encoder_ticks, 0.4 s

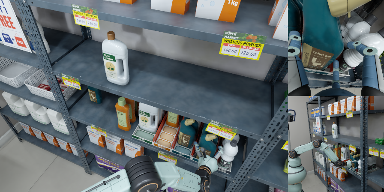R joints 46 60 77 -53 -49 125, 645 -467 112, 96 -13 -25, -14 -99 0, 104, tips 0 -97 139, 36 21 147, -36 21 147. Torso joints 313. Base. Camera -39 -377 1071, 66 30 -69, 41 -91 0
2568,2727,2928,1442,1490,3465,104,0,-97,139,36,21,147,-36,21,147,313,0,0,2048

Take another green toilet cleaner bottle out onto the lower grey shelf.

2568,2732,2920,1442,1493,3467,105,0,-98,139,36,21,147,-36,21,146,313,0,0,2048
